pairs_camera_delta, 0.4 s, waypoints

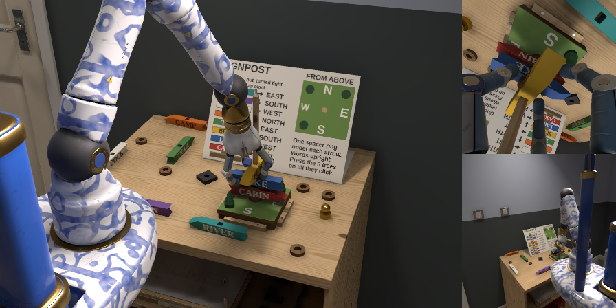R 43 45 1449, 17 73 66, -92 -12 37, 60, tips 0 -38 147, 33 20 147, -32 19 147. Base. Camera 1666, -2 -86 -51

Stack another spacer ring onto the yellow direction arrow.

position x=-4 y=-9 z=-9 grip=-4 thumb thumb_x=+0 thumb_y=+2 thumb_z=+0 index index_x=-1 index_y=-1 index_z=+0 middle middle_x=+1 middle_y=-1 middle_z=+0 | base forward=+0 left=+0 turn_left=+0.0
